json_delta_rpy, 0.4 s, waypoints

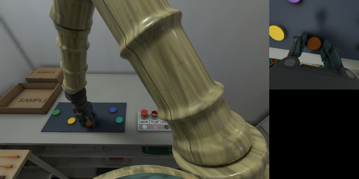R 592 42 33, 0 0 -100, -51 -86 0, 54. Base. Head -24 42. Camera 126 -34 639, 67 -31 -67, -41 -91 0

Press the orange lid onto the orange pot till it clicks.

{"arm": {"position": {"x": 0.6, "y": -0.5, "z": -0.2}, "rotation": {"roll": 0.0, "pitch": -0.1, "yaw": 0.0}, "grip": 0.13}, "base": {"forward": 0.1, "left": 0.0, "turn_left": 0.0}, "head": {"pan": 0.2, "tilt": 0.0}}
